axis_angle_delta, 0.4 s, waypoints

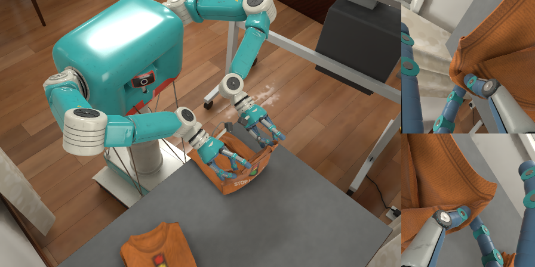R 590 -118 940, 88 7 -48, 10 -99 5, 0, tips 0 -5 124, 75 0 122, 0 9 126, -75 0 122. L 620 37 946, 87 -15 -46, -23 -97 -12, 0, tips 0 3 124, 83 0 119, 0 -9 126, -75 0 122. Base. Camera 835 -577 1841, -37 46 -81, 78 63 0

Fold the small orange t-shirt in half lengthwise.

right position: -2.3 0.3 -1.7; rotation: -0.28 -0.96 0.04 1.0; gripper: 0.0; thumb: 0.0 2.0 -1.3; index: 0.0 0.0 0.0; middle: 0.0 -2.8 -2.0; ring: 0.0 0.0 0.0
left position: -2.3 0.5 -1.4; thumb: 0.0 -1.8 -1.3; index: 0.2 0.0 -0.2; middle: 0.0 3.0 -2.1; ring: 0.0 0.0 0.0
base: 0.0 0.0 0.0
